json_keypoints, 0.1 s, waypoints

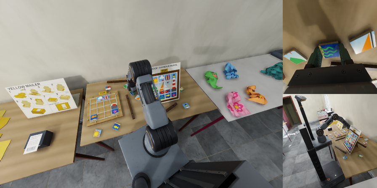R 559 -78 16, 0 0 -100, -99 -13 0, 48. Base. Camera 5 131 753, 53 -29 -80, -48 -88 0
{"arm": {"points": [558.2, -77.6, 136.4, 592.4, -73.6, 16.5, 524.6, -82.4, 16.3]}, "base": [0.0, 0.0, 0.000]}

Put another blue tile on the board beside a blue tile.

{"arm": {"points": [556.8, -73.4, 150.3, 588.8, -69.5, 30.4, 526.0, -78.2, 30.2]}, "base": [0.1, 0.0, 0.000]}
